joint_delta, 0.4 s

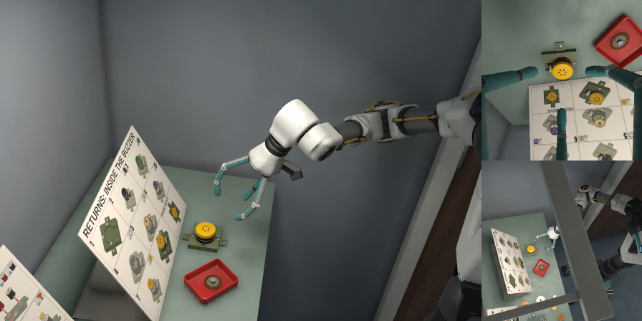R joints 41 46 -56 130 39 -95 3, 547 -167 957, 41 3 -91, 41 89 21, 79, tips 0 -46 199, 40 23 199, -39 23 199. Torso joints 435. Base. Camera 307 753 1749, 20 -80 -57, -95 -30 8

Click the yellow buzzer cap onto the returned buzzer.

done
